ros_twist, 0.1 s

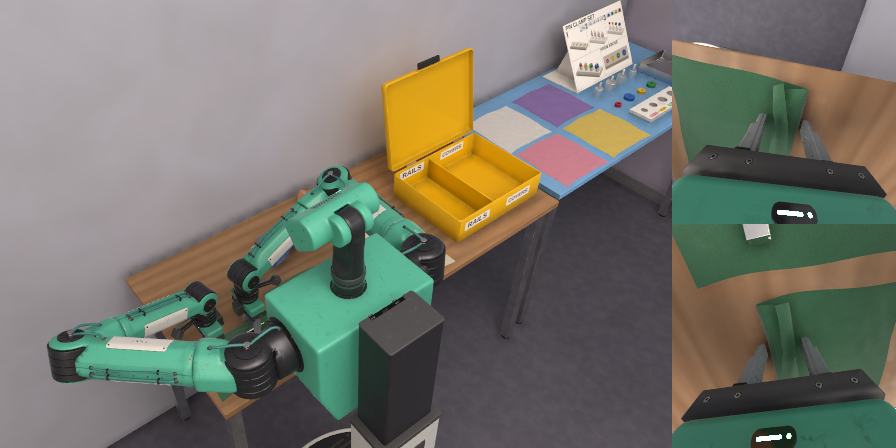R 436 65 22, 0 0 -100, -100 0 0, 51. L 437 199 22, 0 -1 -100, 100 0 0, 51. Base. Camera -689 591 1519, 59 -44 -67, -61 -79 -1

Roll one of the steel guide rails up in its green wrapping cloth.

right_twist: {linear: {x: -0.010, y: -0.005, z: 0.001}, angular: {x: 0.09, y: -0.05, z: 0.01}}
right_gripper: {position: 0.011}
left_twist: {linear: {x: -0.001, y: 0.000, z: 0.000}, angular: {x: 0.01, y: -0.07, z: 0.00}}
left_gripper: {position: 0.011}
cmd_vel: {linear: {x: 0.000, y: 0.000}, angular: {z: 0.00}}
